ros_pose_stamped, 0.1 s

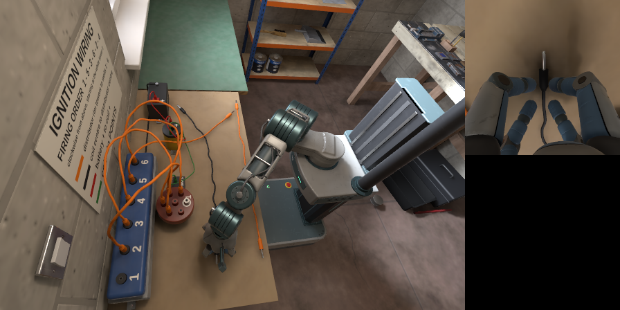R 545 298 861, 0 0 -100, 63 -77 0, 34, tips 0 -27 158, 27 0 157, 0 26 157, -26 0 157. Base. Camera 638 479 1715, -20 -53 -83, -98 15 14
pose: {position: {x: 0.5448, y: 0.2980, z: 0.8615}, orientation: {x: -0.942, y: -0.337, z: 0.000, w: 0.000}}
gripper: {position: 0.0338}
thumb: {thumb_x: 0.0000, thumb_y: -0.0265, thumb_z: 0.1579}
index: {index_x: 0.0268, index_y: 0.0000, index_z: 0.1574}
middle: {middle_x: 0.0000, middle_y: 0.0263, middle_z: 0.1575}
ring: {ring_x: -0.0263, ring_y: 0.0000, ring_z: 0.1572}
base: {forward: 0.0000, left: 0.0000, turn_left: 0.000}

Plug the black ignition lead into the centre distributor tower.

pose: {position: {x: 0.5452, y: 0.2971, z: 0.8454}, orientation: {x: -0.942, y: -0.337, z: -0.002, w: 0.000}}
gripper: {position: 0.0342}
thumb: {thumb_x: 0.0000, thumb_y: -0.0273, thumb_z: 0.1579}
index: {index_x: 0.0269, index_y: 0.0000, index_z: 0.1580}
middle: {middle_x: 0.0000, middle_y: 0.0270, middle_z: 0.1578}
ring: {ring_x: -0.0265, ring_y: 0.0000, ring_z: 0.1573}
